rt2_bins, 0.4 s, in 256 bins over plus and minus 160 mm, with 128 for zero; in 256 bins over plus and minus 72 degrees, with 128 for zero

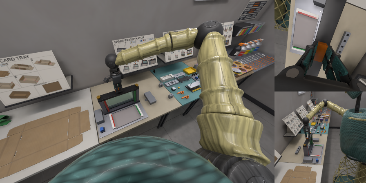R 634 37 251, 0 2 -100, 97 24 0, 25. Base. Head -11 48. Camera 127 -15 763, 65 -13 -75, -19 -98 0

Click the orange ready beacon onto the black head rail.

0 128 128 120 128 128 128 224 128 128 128 128 128
